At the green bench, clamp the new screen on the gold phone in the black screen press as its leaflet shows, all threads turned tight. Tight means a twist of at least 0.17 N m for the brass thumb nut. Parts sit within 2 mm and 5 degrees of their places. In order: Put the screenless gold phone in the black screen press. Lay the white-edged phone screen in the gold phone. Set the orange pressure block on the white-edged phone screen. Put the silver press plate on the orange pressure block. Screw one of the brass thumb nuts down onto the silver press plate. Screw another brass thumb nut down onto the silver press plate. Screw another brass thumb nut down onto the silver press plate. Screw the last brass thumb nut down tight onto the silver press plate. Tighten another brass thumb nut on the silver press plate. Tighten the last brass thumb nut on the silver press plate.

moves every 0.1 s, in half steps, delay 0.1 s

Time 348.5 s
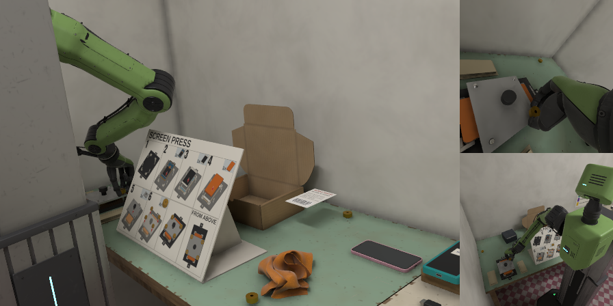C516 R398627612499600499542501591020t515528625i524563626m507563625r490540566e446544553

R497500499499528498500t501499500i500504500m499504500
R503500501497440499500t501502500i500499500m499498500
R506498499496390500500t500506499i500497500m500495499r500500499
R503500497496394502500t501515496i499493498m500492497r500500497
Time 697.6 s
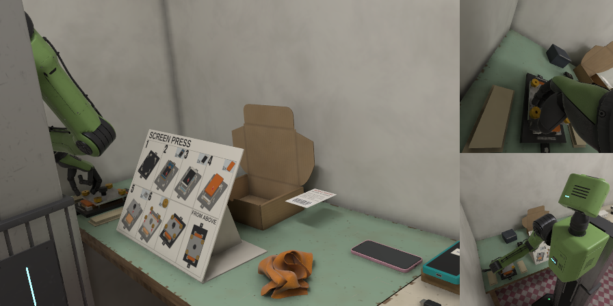C516 R366627619497600498596504528033t514525624i524571625m506574625r490540563e399571565

R500476500502496499500
R500468500504494500500
R500466500507490501500
R501468497508490503500
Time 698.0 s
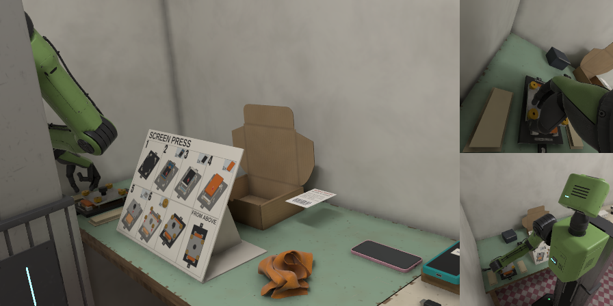C516 R366623619497600499595503531031t515524624i524569625m506570625r490540566e400570565

R501480497
hold
hold
hold
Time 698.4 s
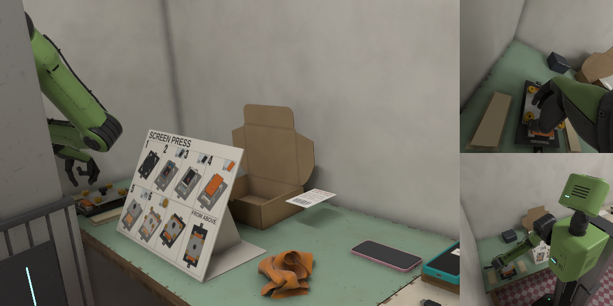C516 R366619619496600503594503535031t515524624i524569625m506570625r490540566e404569565

R500498500
R500490500e500488500
R500478500500498500500e500476500
R500472500e502468499
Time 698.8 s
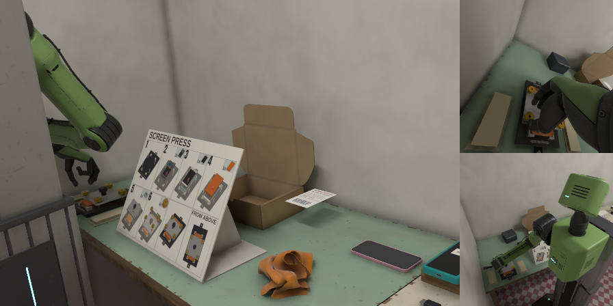C516 R366618619496600503594503535031t515524624i524569625m506570625r490540566e403568565

R500478500500500500500e502476499
R500490500
hold
hold
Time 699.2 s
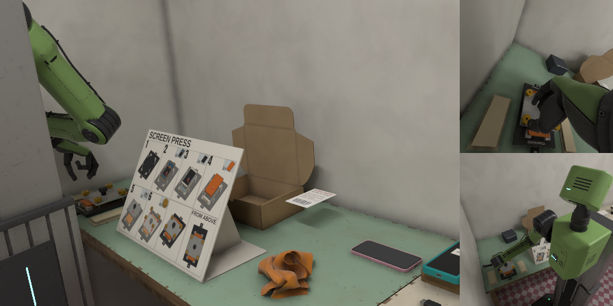C516 R366614619496600503593503535031t515524624i524569625m506570625r490540566e404563565

hold
R513482499503494497500
R528468499508488494500
R556468497510482489500
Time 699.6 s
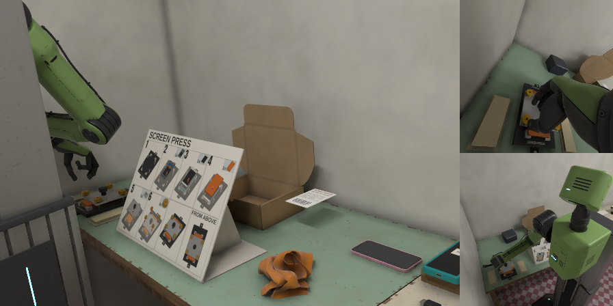C516 R367613619496600503593502537031t515524624i524569625m506570625r490540566e405563565

R575480497511476486500
R581490495510472487500
R574500489509470490500
R565506484504468494500
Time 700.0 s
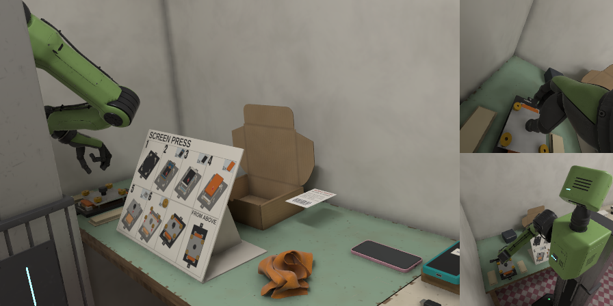C516 R380608619504599511586491551031t515524624i524569625m506570625r490540566e421551566

R559514480498468496500
R550526475493470499500
R545538473487474501500
R532540479488482503500
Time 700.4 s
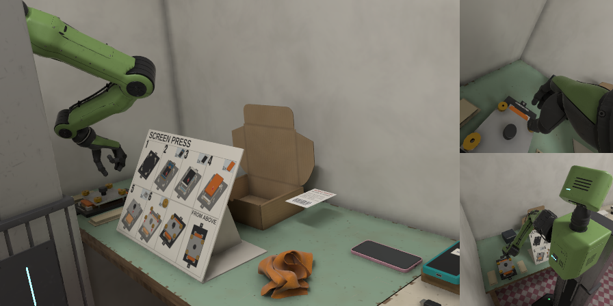C516 R393611615504599511572489569031t515524624i524569625m506570625r490540566e434533568

R518536486490490502500
R505524491
R502512495
R499502498500500500500
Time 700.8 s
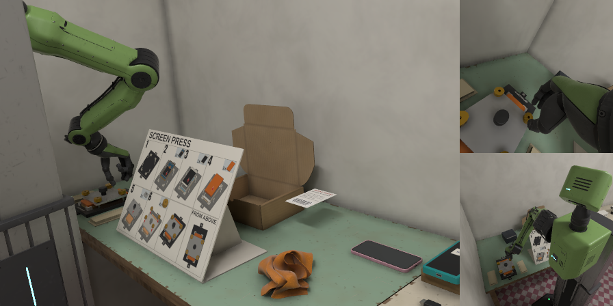C516 R398618612502600505566495575031t515524624i524569625m506570625r490540566e437530566

hold
R500500500
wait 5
R500512500496490502500
R501524502493478503500
